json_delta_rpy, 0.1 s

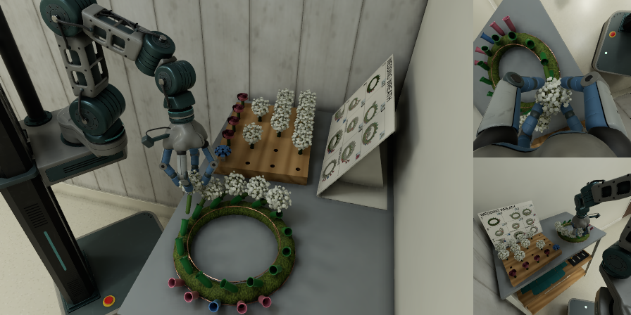R 232 -448 129, -9 -29 -95, 59 76 -28, 46, tips 0 -32 157, 33 0 157, 0 33 157, -32 0 156. Base. Camera -19 -1117 796, 38 66 -65, 86 -51 -2

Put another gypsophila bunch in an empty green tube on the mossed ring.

{"arm": {"position": {"x": -1.7, "y": -1.3, "z": -3.3}, "rotation": {"roll": -0.3, "pitch": 0.4, "yaw": 0.0}, "grip": 0.20}}
